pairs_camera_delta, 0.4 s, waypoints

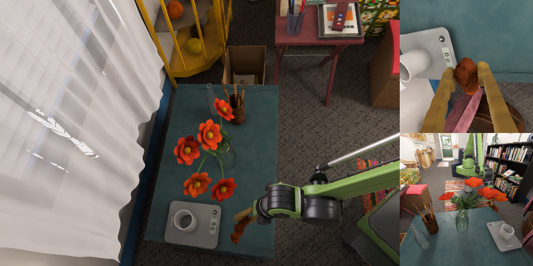R 157 307 981, -27 46 84, 95 24 18, 31. Camera 1173, -17 -45 -88

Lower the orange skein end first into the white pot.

position x=-94 y=+1 z=-37 rotation rx=+22.7 ry=-0.2 rz=-10.0 grip=-9
